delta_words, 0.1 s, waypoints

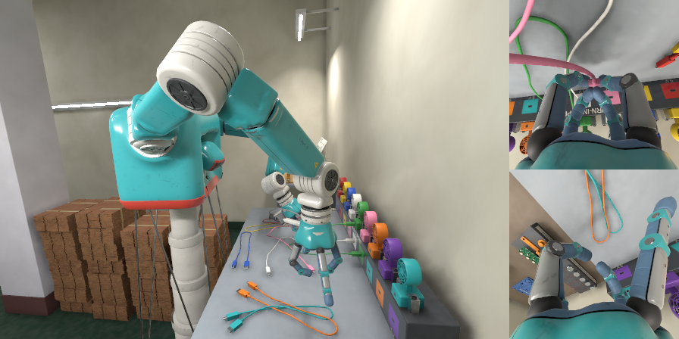R 114 333 499, -1 100 0, 100 1 4, 13, tips 0 -13 111, 90 0 114, 0 13 111, -92 0 112. L 178 413 908, 56 82 -8, -36 33 87, 8, tips 0 16 121, 15 0 120, 0 -5 116, -4 0 116. Base. Camera 465, -1 19 98, 100 5 0

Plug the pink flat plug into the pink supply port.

R right 0t500501500i504500497m500500500r497500497 L right 0 tipaway 0 close 8t500469475i461500464m500528472r527500473 B500500500
